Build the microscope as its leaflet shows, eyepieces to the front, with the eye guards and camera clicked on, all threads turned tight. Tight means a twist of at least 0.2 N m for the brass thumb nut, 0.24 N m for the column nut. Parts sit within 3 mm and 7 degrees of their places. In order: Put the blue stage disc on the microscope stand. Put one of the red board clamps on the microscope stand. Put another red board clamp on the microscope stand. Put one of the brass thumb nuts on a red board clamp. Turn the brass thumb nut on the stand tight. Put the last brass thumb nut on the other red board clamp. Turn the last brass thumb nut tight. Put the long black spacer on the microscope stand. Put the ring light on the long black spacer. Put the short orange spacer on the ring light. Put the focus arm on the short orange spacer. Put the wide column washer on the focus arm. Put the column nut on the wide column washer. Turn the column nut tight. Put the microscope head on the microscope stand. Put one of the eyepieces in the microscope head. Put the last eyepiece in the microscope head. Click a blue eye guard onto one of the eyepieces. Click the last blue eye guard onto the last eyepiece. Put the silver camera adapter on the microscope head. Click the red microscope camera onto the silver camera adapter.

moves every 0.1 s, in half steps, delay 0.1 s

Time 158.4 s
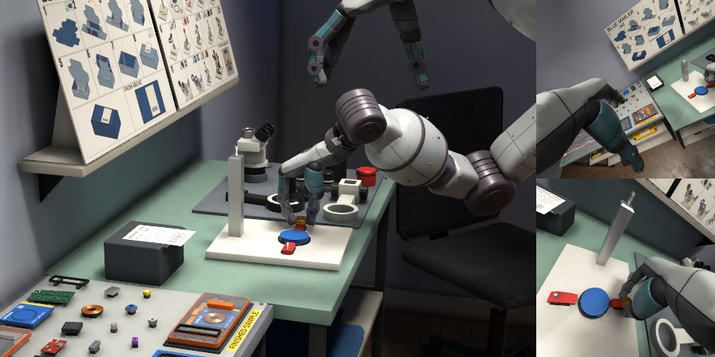C517 R517651682500600499418501557002t511542654i532574654m509555593e621647731 L538557567500600500598500478119t522514652i530370654m506370654e632552484

Rt511508498i494498499
Rt507507498i495497499
Rt502498500i496505501
Rt499494500i497508501
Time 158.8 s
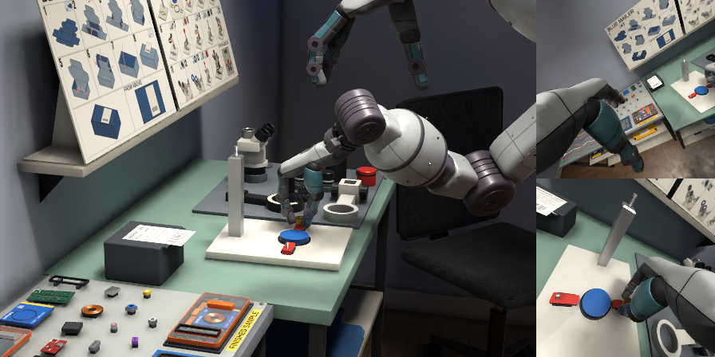C517 R516651682500600499417500556001t524544653i525577654m509555593e621647731 L537557566500600500598499479119t522514652i530370654m506370654e632552484

Rt498493500i498508500
Rt494496500i503504500
Rt489500500i510500500
Rt485505500i515495500
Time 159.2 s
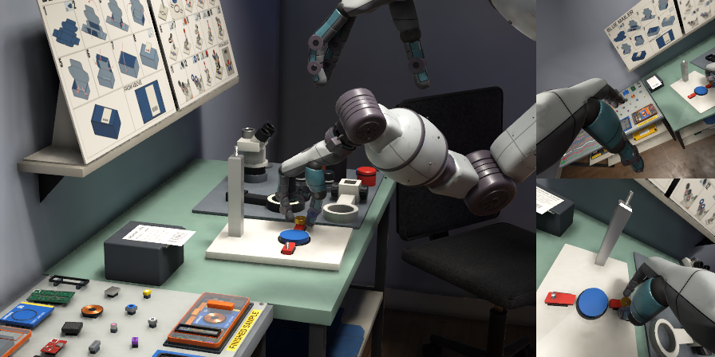C517 R517651683500600499418500557013t519537654i525585655m509555593e621647731 L538557567500600500598500478119t522514652i530370654m506370654e631552484

Rt486509500i514492500
Rt493509499i507492499
Rt501509499i500492499
Rt506510499i495491498
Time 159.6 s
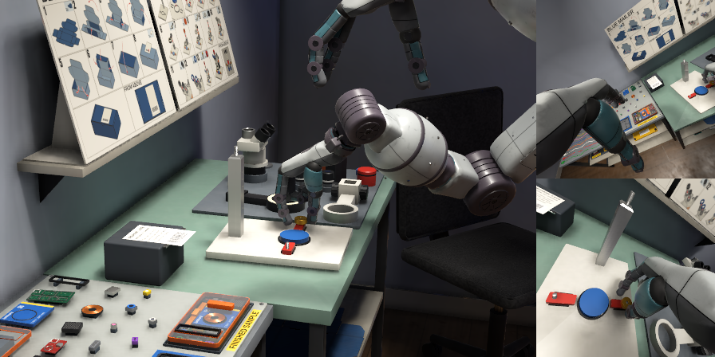C517 R517651683500600499418501557001t504544654i541576654m509555593e621647731 L538557567500600500598500478119t522514652i530370654m506370654e632552484

Rt508511499i495492498
Rt508508500i496496500
Rt508507500i497499500
Rt509506499i496499499
Rt511506498i496499498
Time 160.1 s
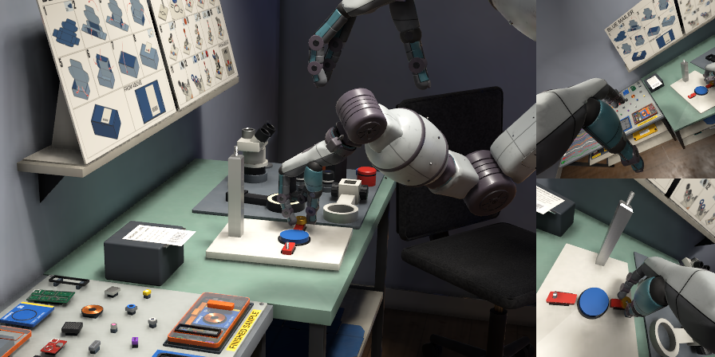C517 R517651683500600499418501557000t507544654i535572654m509555593e621647731 L538557567500600500598500478119t522514652i530370654m506370654e632552484

Rt512506498i495499499
Rt512507498i494499499
Rt511507498i493498499
Rt508508497i494498499
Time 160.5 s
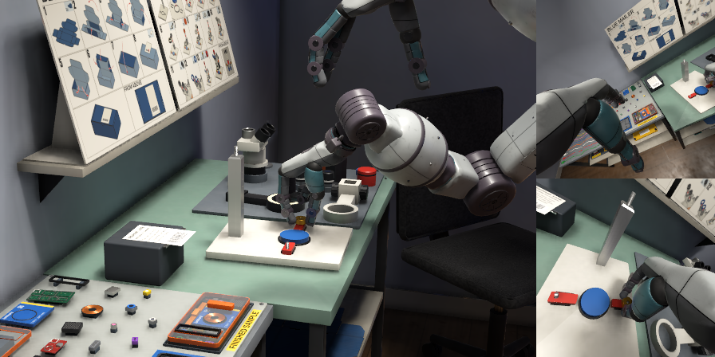C517 R517651682500600499418501557002t516542654i530575654m509555593e621647731 L538557567500600500598500479119t522514652i530370654m506370654e632552484

Rt505507498
Rt501496500i497506501
Rt498492500i498509500
Rt496493500i500508500
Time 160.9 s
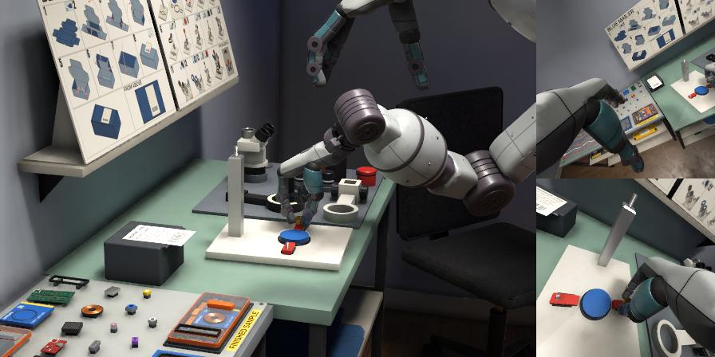C517 R516651682500600499417500556002t524543653i524578654m509555593e621647731 L537557567501600500598499479119t522514652i530370654m506370654e632552484

Rt491498500i507502500
Rt486503500i513497500
Rt485508500i515492500
Rt490509500i510492500
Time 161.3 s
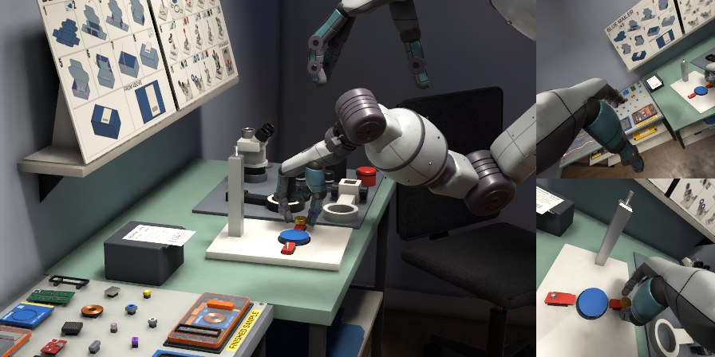C517 R517651683500600499418500557011t514538654i531584655m509555593e621647731 L538557567500600500598500478119t522514652i530370654m506370654e631552484

Rt498509500i503492500
Rt505510499i497491499
Rt508511499i495491498
Rt508508500i496495499
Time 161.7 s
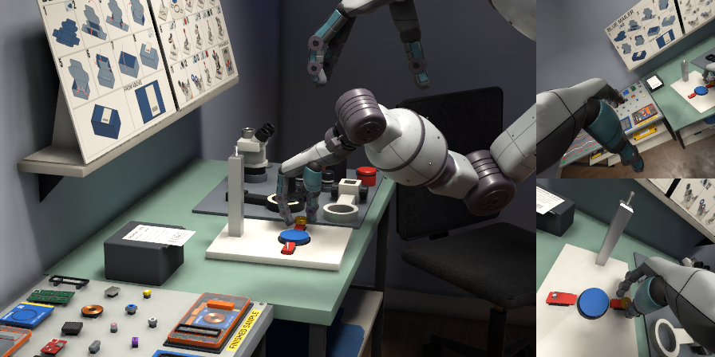C517 R517651683500600499418501557000t505544654i539573655m509556592e621647731 L538557567500600500598500478119t522514652i530370654m506370654e632552484

Rt508507499i497499499
Rt508507499i496499499
Rt509506498i495500499
Rt511506498i495500499
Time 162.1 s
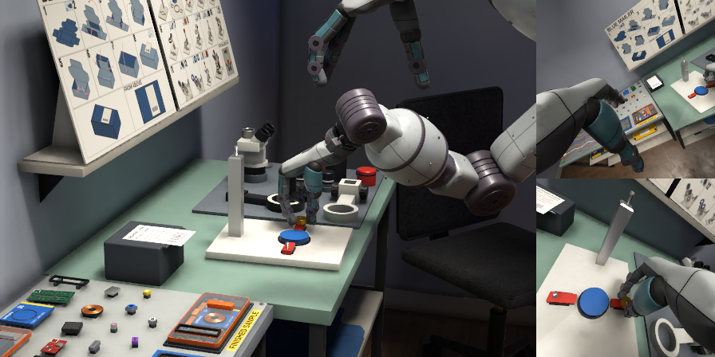C517 R517651683500600499418501557000t507544654i536571654m509555592e621647731 L538557567500600500598500478119t522514652i530370654m506370654e632552484

Rt512506498i494499499
Rt512507498i494498499
Rt510508498i494497499
Rt507507498
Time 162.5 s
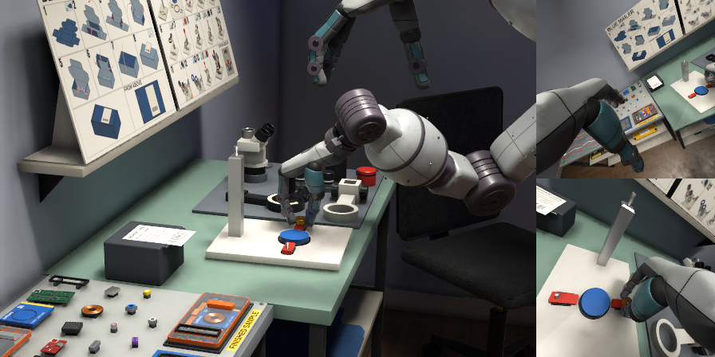C517 R517651682500600499418501557002t518542654i528576654m509555593e621647731 L538557567500600500598500479119t522514652i530370654m506370654e632552484

Rt501497499i496505500
Rt499493500i498508501
Rt497493500i499508500
Rt494497500i505504500
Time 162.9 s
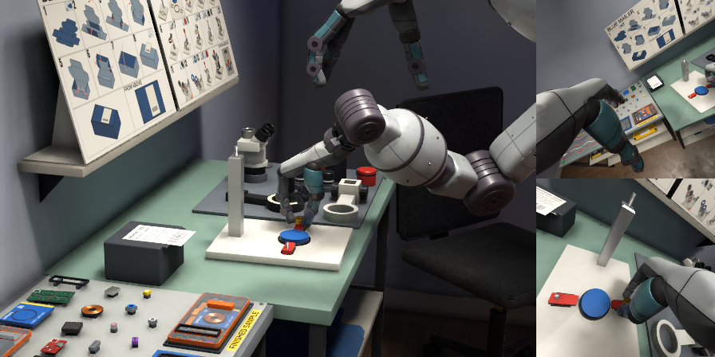C517 R517651683500600499418500557008t523540653i523581655m509555593e621647731 L537557567500600500598500478119t522514652i530370654m506370654e631552484

Rt488502500i511499500
Rt484506500i514494500
Rt486509500i512492500
Rt494509500i505492500
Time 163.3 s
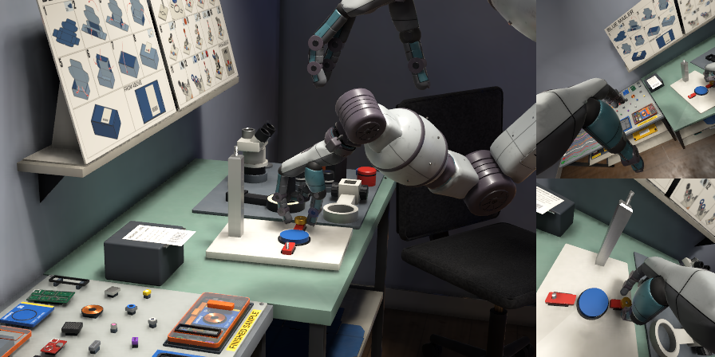C517 R517651683500600499418500557009t510539654i535582655m509555593e621647731 L537557567500600500598500478119t522514652i530370654m506370654e632552484

Rt503509499i499492499
Rt508510499i495491498
Rt509508500
Ri497497499
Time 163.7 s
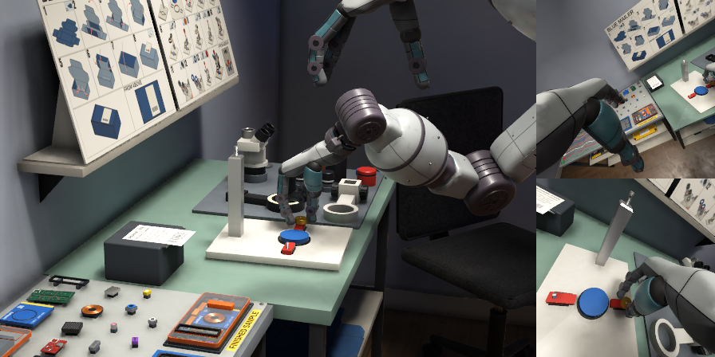C517 R517651683500600499418501557000t504545654i539573654m509555592e621647731 L538557567500600500598500478119t522514652i530370654m506370654e632552484

Rt509506499i497498499
Rt510506499i496499499
Rt512506498i495499499
Rt511506498i494499499
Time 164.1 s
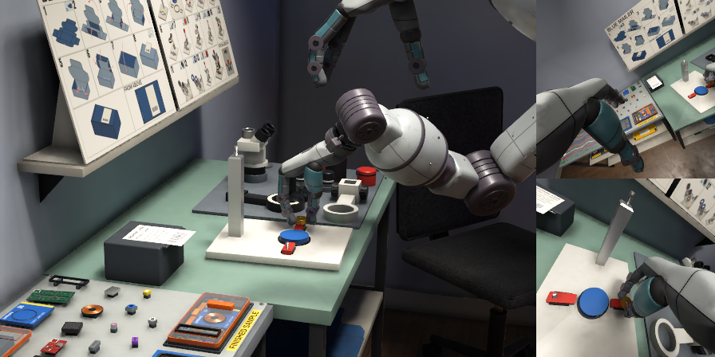C517 R517651683500600499418501557000t508543654i535573654m509555593e621647731 L538557567500600500598500478119t522514652i530370654m506370654e632552484

Rt512507498i494499499
Rt511507498i494498499
Rt508507498i495497499
Rt502498500i495505501
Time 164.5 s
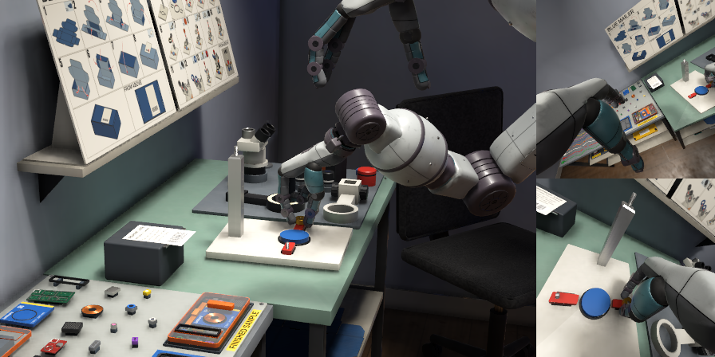C517 R517651682500600499418501557002t520543654i528576654m509555593e621647731 L537557567500600500598500479119t522514652i530370654m506370654e632552484

Rt500495500i497507501
Rt498493500i498508500
Rt496496499i503504499
Rt491500500i509501500
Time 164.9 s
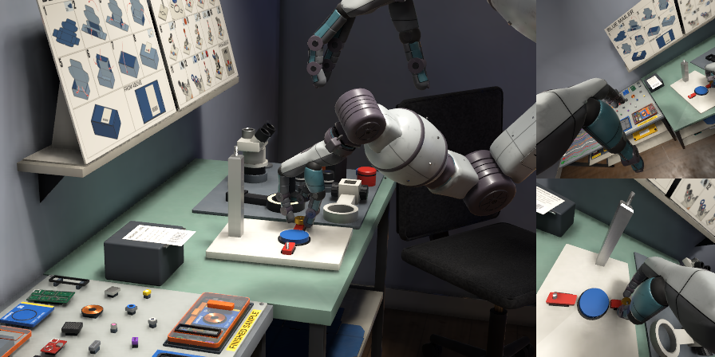C517 R517651683500600499418500557010t522538654i523583655m509555593e621647731 L538557567500600500598500478119t522514652i530370654m506370654e631552484

Rt485505500i514496500
Rt485508500i514492500
Rt491509500i508492500
Rt499509499i501492499
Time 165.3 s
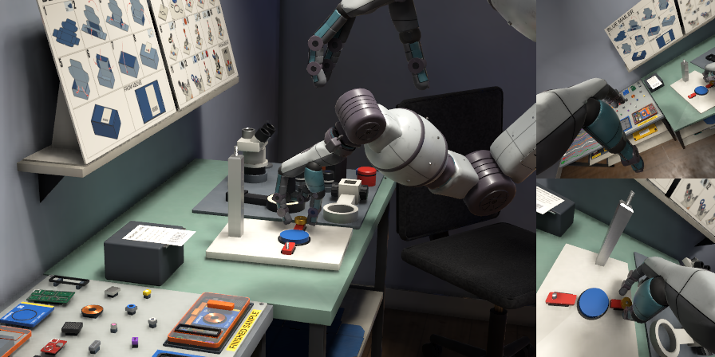C517 R517651683500600499418500557007t507540654i538581655m509555593e621647731 L537557567500600500598500478119t522514652i530370654m506370654e632552484

Rt506510499i496491498
Rt508511499i495491498
Rt508507500i496496500
Rt509506500i497499500
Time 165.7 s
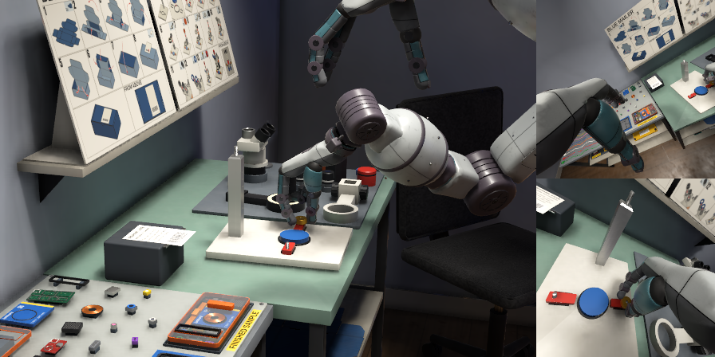C517 R517651683500600499418501557000t505546654i537571654m509555593e621647731 L538557567500600500598500478119t522514652i530370654m506370654e632552484

Rt510506499i497499499
Rt511506498i495499498
Rt511506498i494500499
Rt512506498i494499499
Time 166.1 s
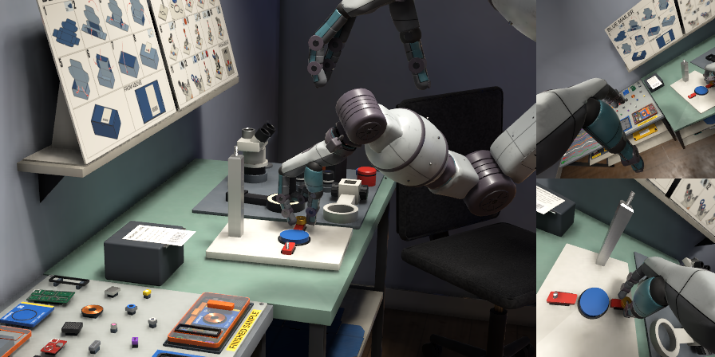C517 R517651683500600499418501557000t509543654i534573654m509555593e621647731 L538557567500600500598500478119t522514652i530370654m506370654e632552484

Rt512507498i494498499
Rt510508498i494497499
hold
Rt501497500i497506501
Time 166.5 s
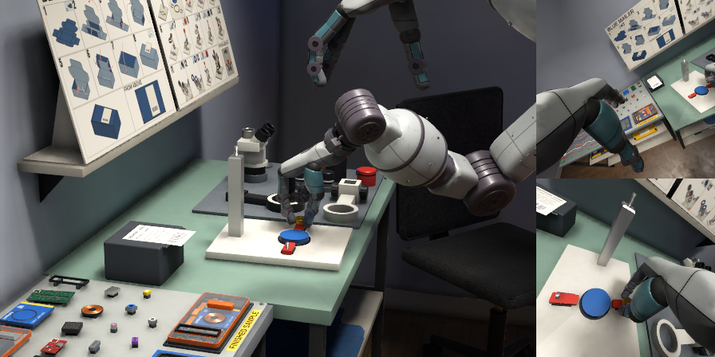C517 R517651682500600499418501557002t521543654i526576654m509555593e621647731 L537557567500600500598500479119t522514652i530370654m506370654e632552484

Rt498492500i498508500
Rt497493500i500508500
Rt492497500i506503500
Rt487503500i512498500
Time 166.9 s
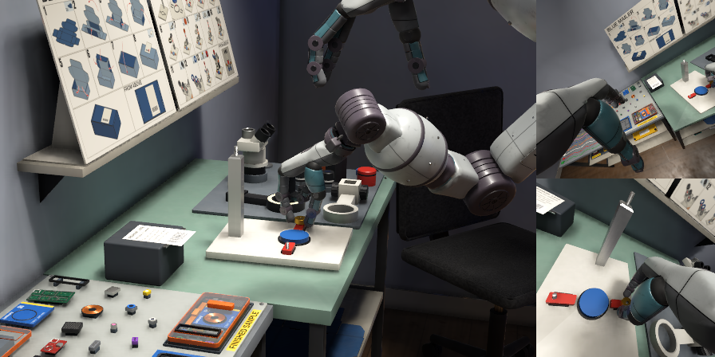C517 R517651683500600499418500557011t522537654i523584654m509555593e621647731 L538557567500600500598500478119t522514652i530370654m506370654e631552484

Rt484507500i514493500
Rt488509500i511491500
Rt496509499i504492499
Rt504510499i498492499
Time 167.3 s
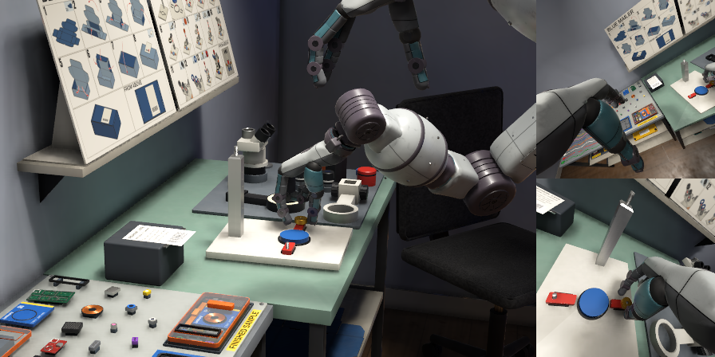C517 R517651683500600499418500557004t504542654i539579655m509555593e621647731 L537557567500600500598500478119t522514652i530370654m506370654e632552484

Rt508511499i495491498
Rt509508500i496495499
R497500500
Rt509506499i497499499
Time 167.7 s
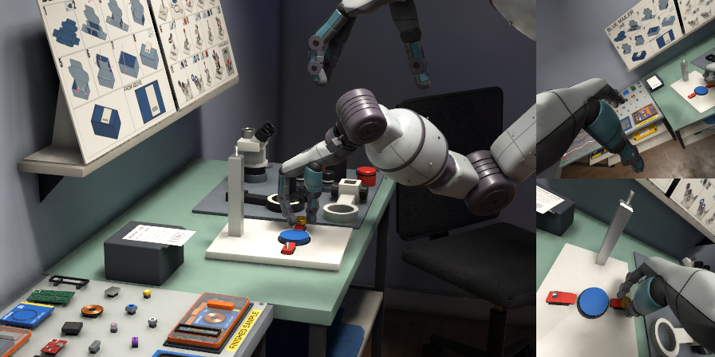C517 R517651683500600499418501557000t506545654i537571654m509555593e621647731 L538557567500600500598500478119t522514652i530370654m506370654e632552484

Rt510506499i495499499
Rt512506498i494500499
Rt512506498i494499499
Rt512507498i494498499
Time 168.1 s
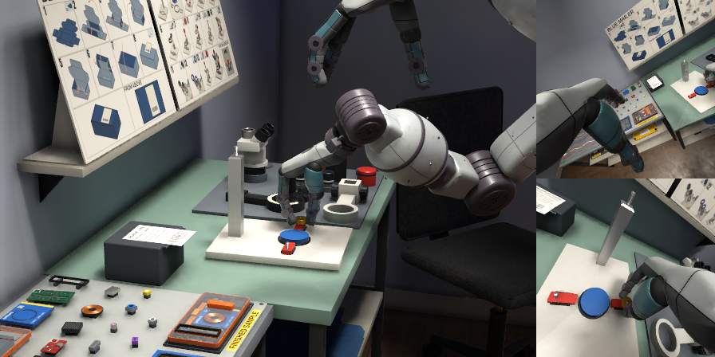C517 R517651682500600499418501557002t511542654i532575654m509555593e621647731 L538557567500600500598500479119t522514652i530370654m506370654e632552484

Rt511507498i494497499
Rt507507498i495497499
Rt502498499i496505500
Rt500494500i498507501
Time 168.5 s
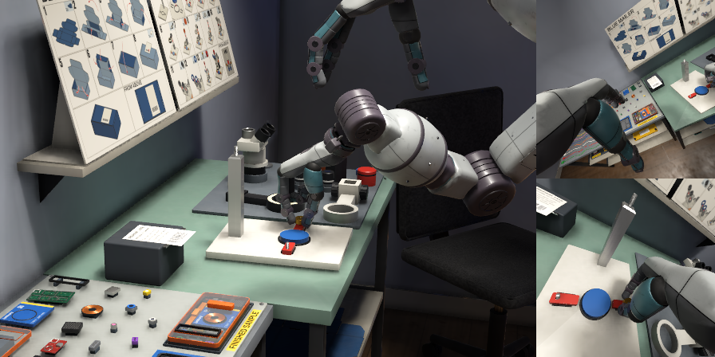C517 R516651682500600499417500556002t523543654i525577654m509555593e621647731 L537557567500600500598499479119t522514652i530370654m506370654e632552484

Rt499493500i499508500
Rt495496500i503504500
Rt489501500i510500500
Rt484506500i514495500
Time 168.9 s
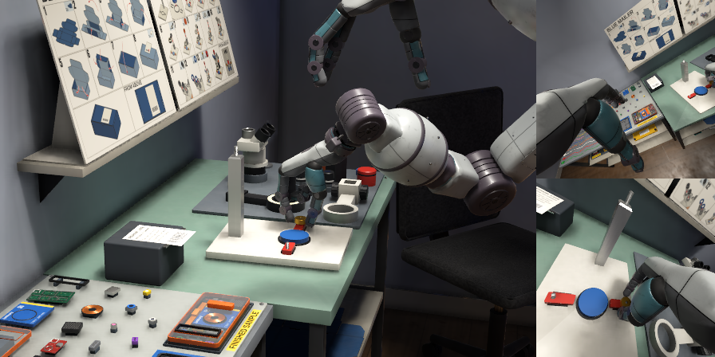C517 R517651683500600499418500557013t520536653i526585655m509555593e621647731 L538557567500600500598500478119t522514652i530370654m506370654e631552484

Rt485509500i513492500
Rt493509500i507492500
Rt501509499i500492499
Rt507510499i496491498
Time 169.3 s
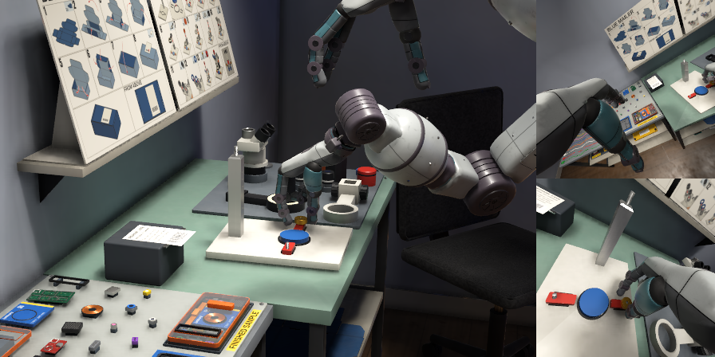C517 R517651683500600499418500557002t503543654i540576655m509555592e621647731 L538557567500600500598500478119t522514652i530370654m506370654e632552484

Rt508511499i495492498
Rt509507500i497497500
Rt509506499i497498499
Rt510506499i496499499
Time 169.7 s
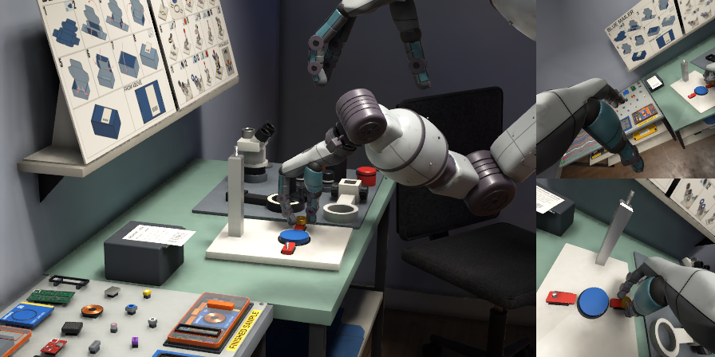C517 R517651683500600499418501557000t506545654i536572654m509555593e621647731 L538557567500600500598500478119t522514652i530370654m506370654e632552484

Rt511506499i495499499
Rt511506498i494499499
Rt512507498i494499499
Rt512507498i494498499
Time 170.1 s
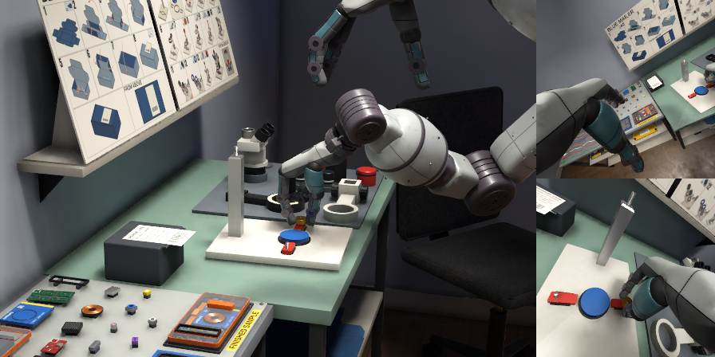C517 R517651682500600499418501557003t513542654i531575654m509555593e621647731 L538557567500600500598500479119t522514652i530370654m506370654e632552484

Rt509508497i495497498
Ri496497499
Rt500496500i497506501
Rt498492501i498509501
